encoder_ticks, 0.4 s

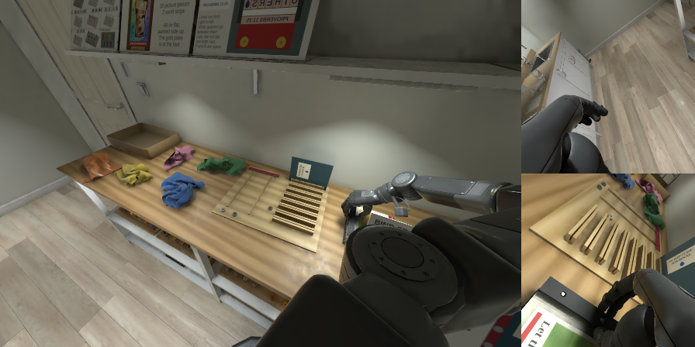R joints 80 126 -115 92 141 -43 -87, 118 -622 61, 0 -2 -100, 94 33 -1, 18, tips 15 30 124, 23 62 126, 7 62 126, -10 43 56, -22 41 51. L joints 100 94 -61 141 83 -105 70, 275 381 344, 0 0 -100, -87 -50 0, 96, tips 15 12 123, 21 -106 124, 4 -106 125, -13 -107 122, -28 -104 102. Torso joints 378. Base. Head -43 39. Camera 51 -60 622, 57 -53 -62, -68 -73 0
2953,3477,740,3096,3655,1558,1061,18,15,30,124,23,62,126,7,62,126,-10,43,56,-22,41,51,3182,3118,1354,3653,2993,853,2850,96,15,12,123,21,-106,124,4,-106,125,-13,-107,122,-28,-104,102,378,0,0,2048,1557,2486

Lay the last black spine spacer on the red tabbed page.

2953,3477,740,3096,3655,1558,1060,23,15,26,124,24,66,125,7,66,126,-10,43,55,-21,41,51,3182,3117,1354,3653,2993,853,2850,96,15,12,123,21,-106,124,4,-106,125,-13,-107,122,-28,-104,102,378,0,0,2048,1559,2486
